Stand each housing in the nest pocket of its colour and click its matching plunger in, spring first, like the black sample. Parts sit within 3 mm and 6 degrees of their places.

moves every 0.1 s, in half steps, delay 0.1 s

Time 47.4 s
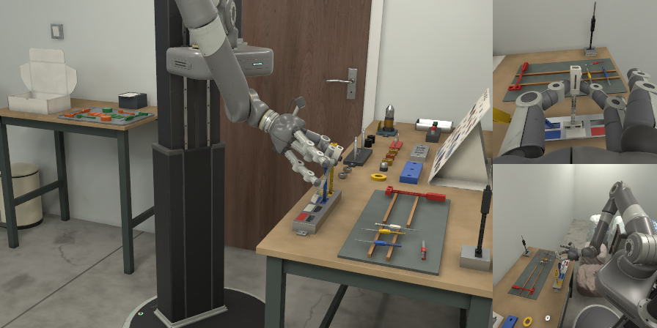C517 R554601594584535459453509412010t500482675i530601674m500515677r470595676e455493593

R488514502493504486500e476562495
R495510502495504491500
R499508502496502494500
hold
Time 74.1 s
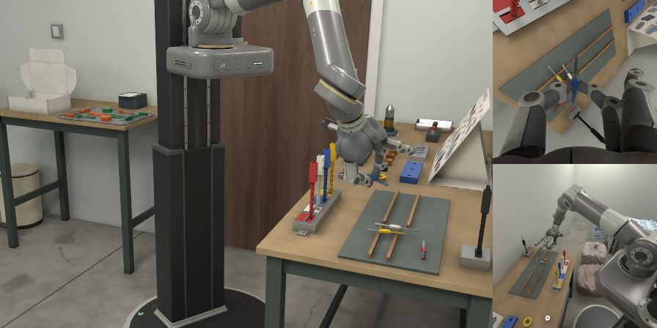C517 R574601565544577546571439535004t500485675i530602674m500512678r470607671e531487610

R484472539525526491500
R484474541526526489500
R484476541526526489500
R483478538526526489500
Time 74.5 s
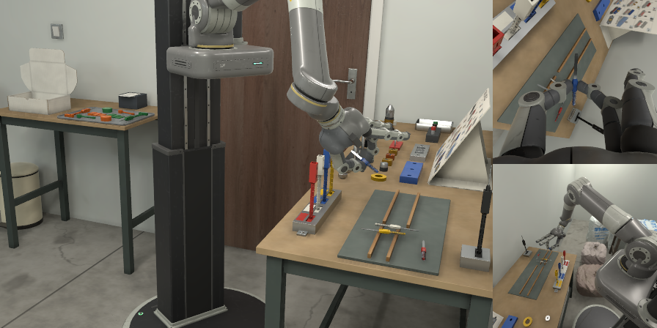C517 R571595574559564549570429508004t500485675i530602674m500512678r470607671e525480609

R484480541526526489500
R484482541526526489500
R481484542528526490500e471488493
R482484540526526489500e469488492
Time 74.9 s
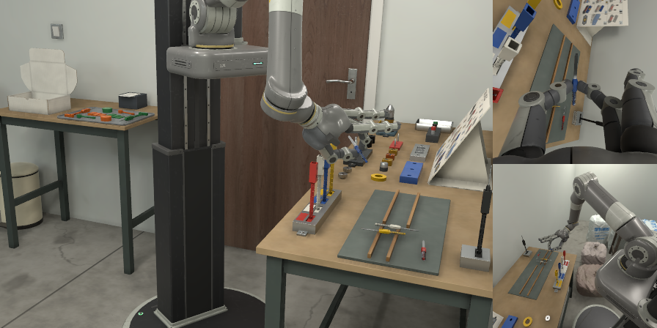C517 R568590583574549547563425480004t500485675i530602674m500512678r470607671e518475607

R484488541525526491500
R482488540525526491500
R482490540526526489500
R483492538526526489500
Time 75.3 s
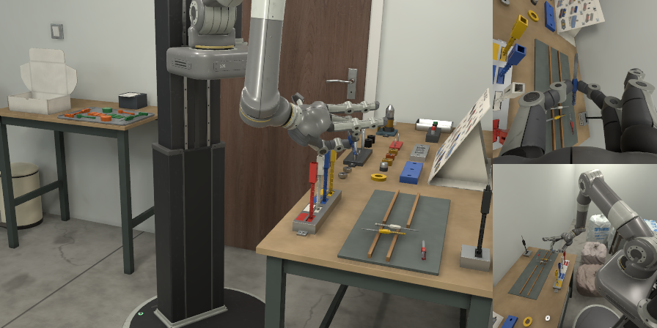C517 R565588591584537539552426457004t500485675i530602674m500512678r470607671e512473605

R483494538526526489500
R483494538526524489500
R485496537526526489500
R486496535524526488500
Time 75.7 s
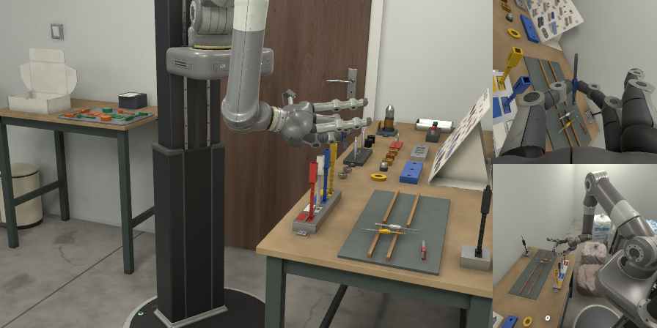C517 R561586600595521525532435431004t500485675i530602674m500512678r470607671e501474601

R486496535524526488500
R485500533526526489500e463528479
R486502531526526489500
R488502530524526488500
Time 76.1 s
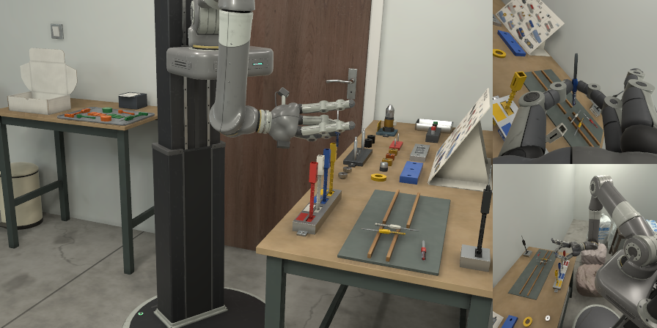C517 R558585607599509508511448415004t500485675i530602674m500512678r470607671e492480596

R489502528524526488500
R490502526526526489500
R490504524526526489500
R492506520524524488500
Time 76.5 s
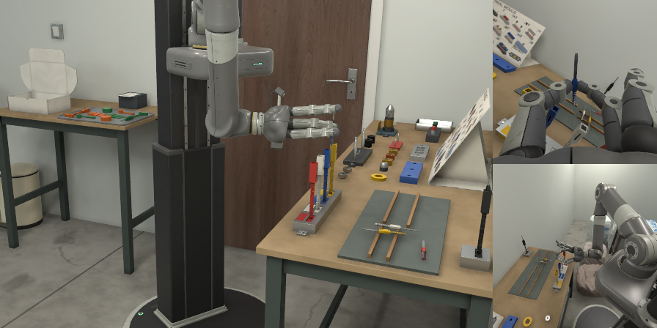C517 R556586612599501488489466407004t500485675i530602674m500512678r470607671e481491591

R493506519524524488500
R494506515525526491500e456564491
R497506514523526490500
R498506510522524489500
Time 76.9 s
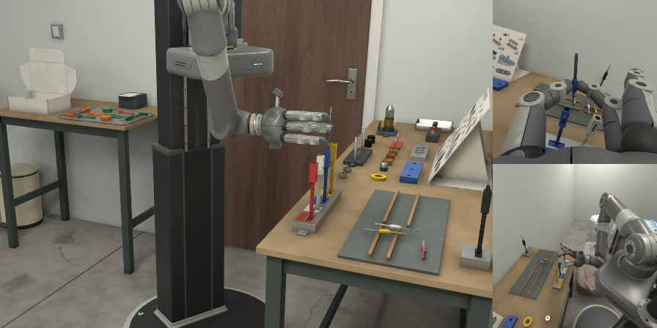C517 R555587615595497468468485406004t500485675i530602674m500512678r470607671e470505589

R500506506519520490500
R499504504516514493500
R499504502510512496500
R501502503508508497500
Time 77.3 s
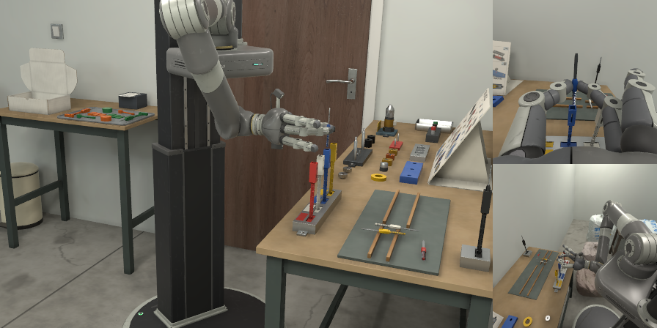C517 R554588616590496456456498410004t500485675i530602674m500512678r470607671e463515589

R501502503505504498500
R500502500503502499500
hold
R500500500500502500500
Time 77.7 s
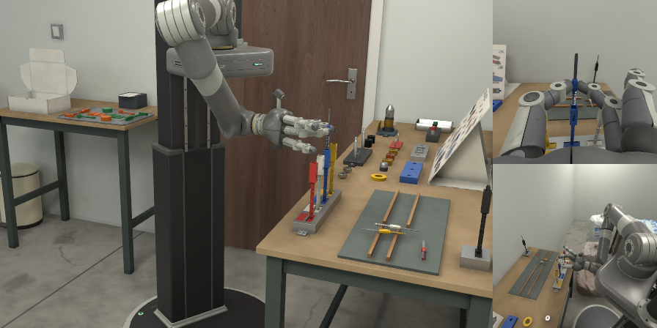C517 R554588616589497454454501411004t500485675i530602674m500512678r470607671e461518589

hold
hold
R501502498
R501506498499500502500
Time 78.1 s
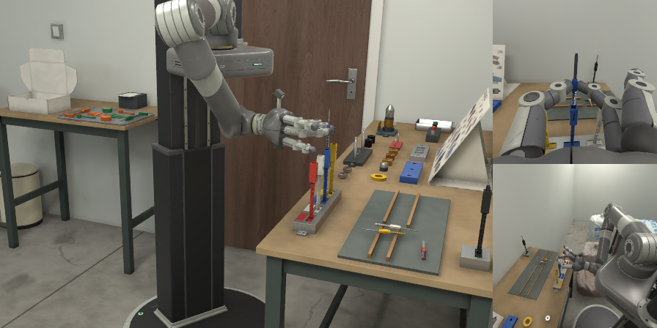C517 R554588616588497453453501412004t500485675i530602674m500512678r470607671e461518589

R500512500
R500518500
R500524500
R500528500t500517492i500505497m500473486e506524500
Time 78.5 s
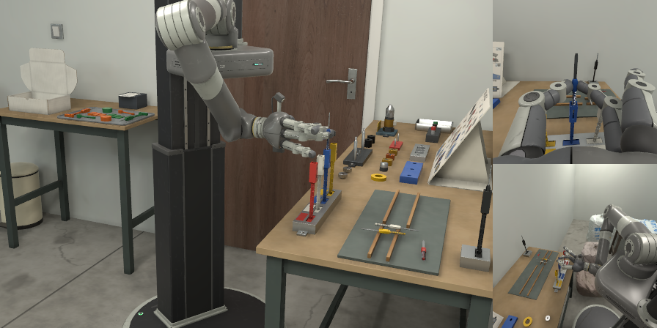C517 R555591615588497453453500412004t500485675i530602674m500512678r470607671e462520589

R500530500t500506497i500502499m500490496r500501500e508526501
R500528500t500499500i500501500m500501500e507526503
R499522502t500498500i500499500m500502500e502518501
R499514502t500497500m500503500r500500501e502512501
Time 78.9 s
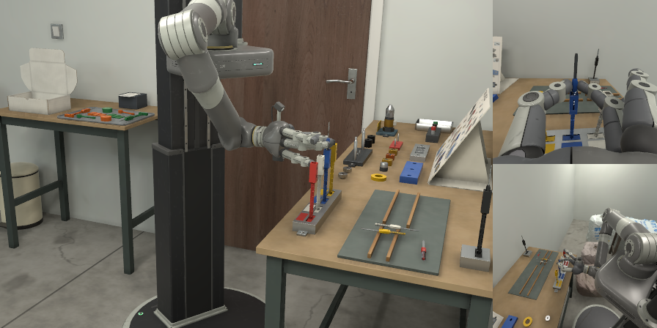C517 R554598616588497453453500412008t500483675i530602674m500514678r470607671e463527590

R500508500t500496500m500503500e504508501
Rt500494500i500512493m500506500r500508494
Rt500496500i500516489m500504500r500512491
Rt500498500m500503500
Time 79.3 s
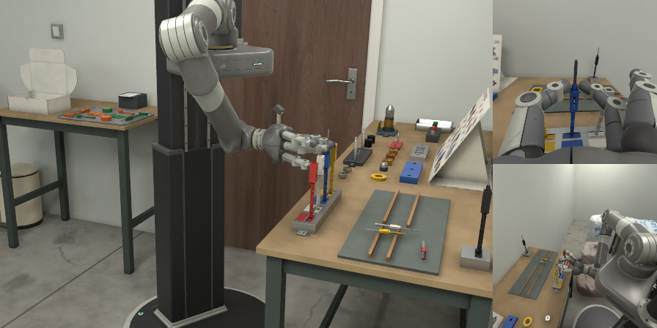C517 R555599616588497453453500412018t500478676i530611668m500519678r470610669e463528590

Ri500506496r500508494
Ri500512490r500505496
R500498500r500505496
R499496502t500504500m500495500r500507494
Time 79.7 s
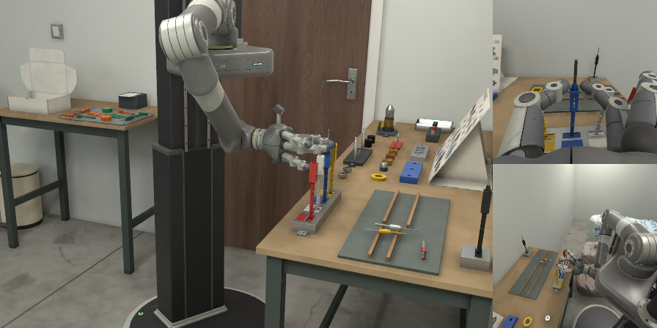C517 R555599616588497453453500412019t500478676i530619662m500520678r470618663e463528590

R499496502
Rt500504500i500502498m500495500
Rt500504500i500501499m500494500
Rt500504500m500495500
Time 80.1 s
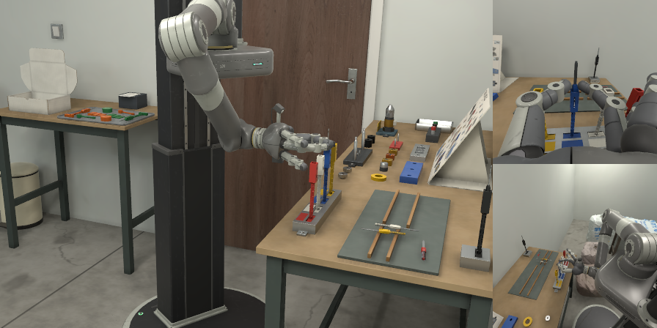C517 R554599616588497453453500412010t500482676i530624657m500515678r470624657e463527590

Rt500504501m500494500
Rt500504499i500499501m500492497
Rt500512494i500494505m500479489r500497503
Rt500521489i500493506m500467481r500493506
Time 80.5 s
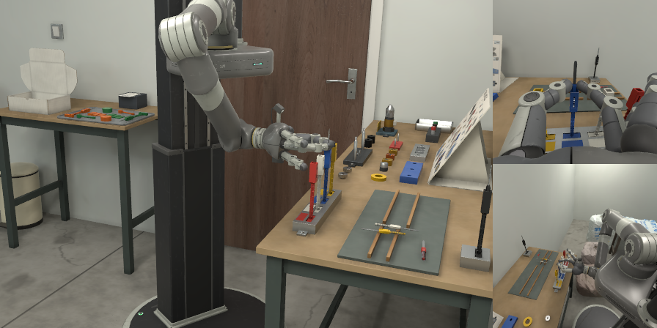C517 R554599616588497453453500412005t500484676i530623658m500512678r470624658e463527590

Rt500523488i500492506m500466479r500491508
R500502500500502500500t500523488i500492506m500465479r500492506
R500506500t500523489i500492506m500465480r500492506
R500512500i500492505r500493505
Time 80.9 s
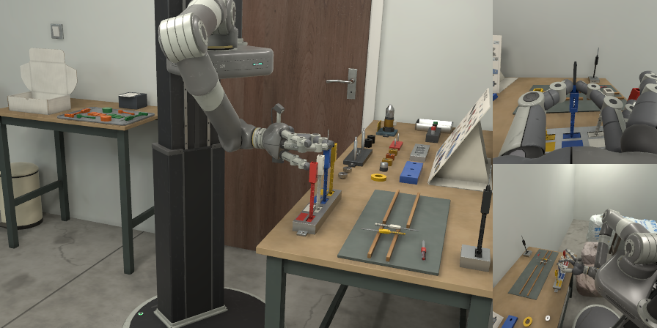C517 R554599616588497453452500412003t500485675i530613666m500511678r470611668e463528590

R500514500i500492505
R498516499i500492505
R498516499i500492505r500501499
Ri500492505m500464479
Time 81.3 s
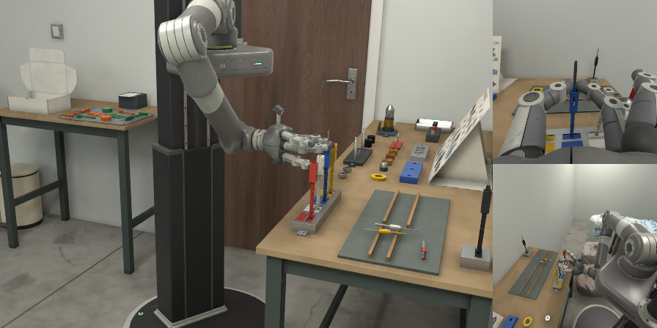C517 R554599616588495453453500412003t500485675i530604672m500511678r470606672e463529590

R500510500i500492504
R500504500
R498498499
R498492499i500498501
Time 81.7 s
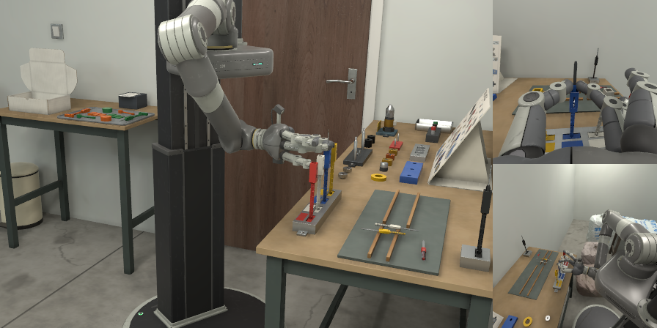C517 R555599616588496452452500412003t500485675i530596676m500511678r470603673e463529590

R500492500
hold
hold
hold
R500504500t500512495m500481491r500503498
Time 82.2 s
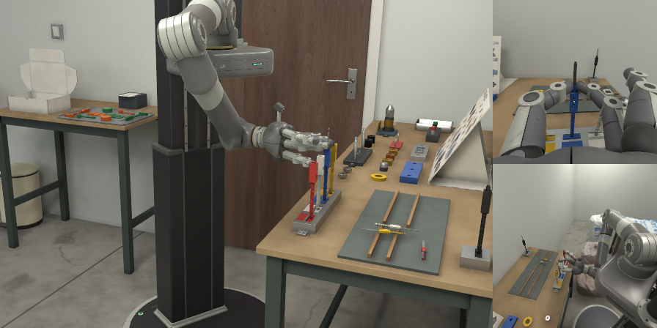C517 R554598616588497452452500412003t500485675i530595676m500511678r470603673e462527590

R500506500t500499500m500499500r500501500
R500504500502500501500t500498500m500501500
Rt500498500m500502500
Rt500497499m500503499
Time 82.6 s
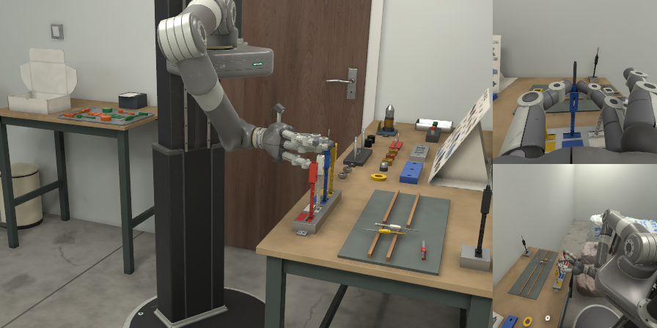C517 R554599616588498452452501412008t500482675i530595676m500513678r470603673e462527590

Rt500492500i500509496m500509500r500506496
Rt500490500i500517491m500510500r500513491
Rt500494501i500522486r500513491
Ri500518487r500512491
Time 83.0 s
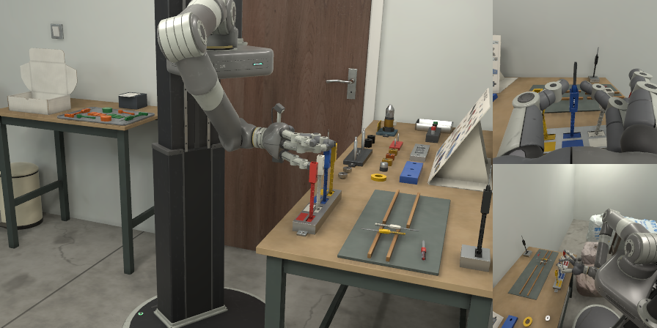C517 R554599616588498452452501412025t500474675i530610669m500522678r470613666e462527590

R500498500m500501500r500510492
R500490500i500508493r500508493
R500478500i500505496
R500462500e499466497
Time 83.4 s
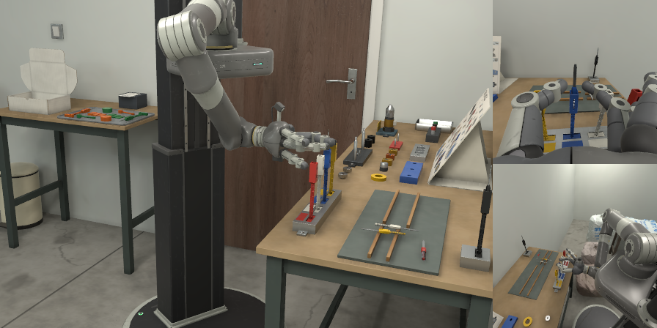C517 R555596616588498452452501412026t500474676i530623658m500524678r470622659e462525590

R500448500i500502499r500503497e501454498
R502442501e495448496
R500442500
R500456500i500501499r500504496
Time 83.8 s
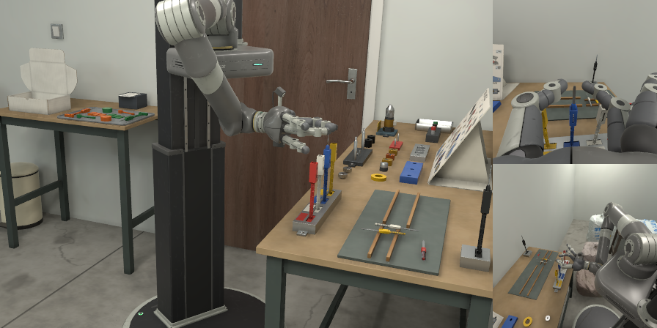C517 R555586616588498452452501412026t500474676i530623658m500524678r470622660e461517589

R500470500
hold
R500496500
hold
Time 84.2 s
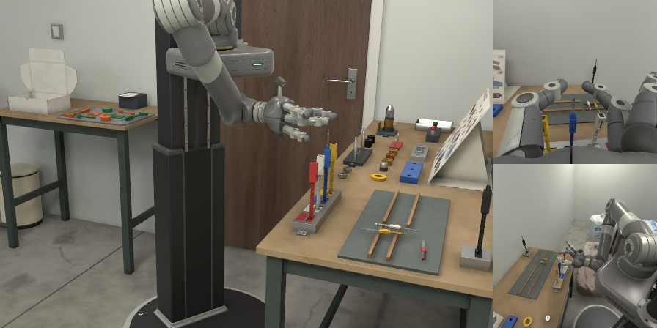C517 R555580616588498452452501412026t500474676i530623659m500524678r470622659e460510590

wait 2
Rt500491504m500510503
Rt500469507m500531506
Rt500447504m500547504
Rt500443497m500555497
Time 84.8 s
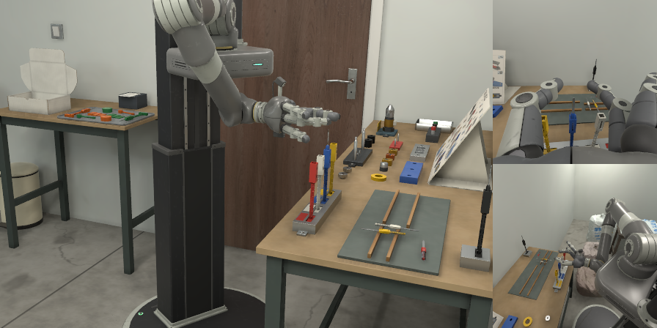C517 R555580616588498452452501412078t500450683i530623659m500551684r470622659e460510590

Rt500461494m500540494
Rt500479494
Rt500488495
hold
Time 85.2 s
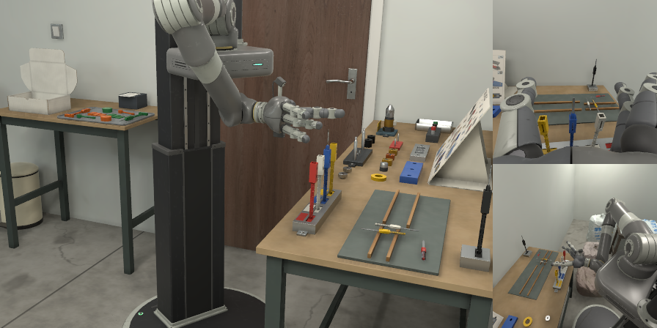C517 R555580616588498452452501412153t500411677i530623659m500590679r470622659e460510590

Rt500500498m500497499r500503497
R496502494495498502500t500511500m500488500
R489502489490494503500t500512500
R483504483485490505500t500511500m500489500r500503497e517462500
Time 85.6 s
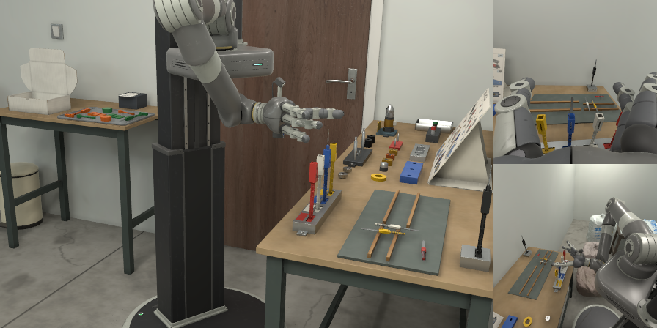C517 R553580614589497454454497411140t500417676i530623659m500580679r470621660e460508590

R480506479481486505500t500508499m500490499
R479508472475482507500t500507499m500490499
R474510468472480510500t500506500m500490500
R473508465472480510500t500507500m500488500
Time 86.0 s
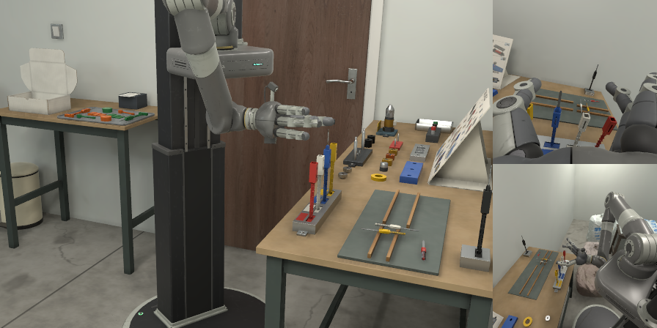C517 R549582610594495465465481408121t500425676i530623659m500569678r470621661e464500590

R477508467472480510500t500507500m500488500
R479508466472480510500t500508500m500488500
R481508467472480510500t500509500m500488500e532470506
R481508467472480510500t500509500m500488497e535474505
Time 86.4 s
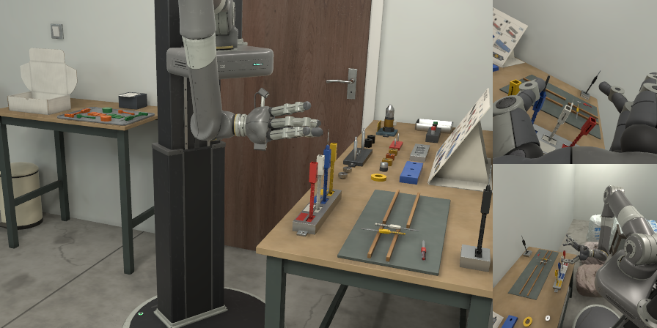C517 R543584602599498483484456412097t500434676i530623659m500553678r470621661e471489592

R485508468472478510500t500509500m500488493
R487506467472478510500t500509500m500488487
R489506468472478510500t500509500m500488485
R491506468472478510500t500509500m500489489
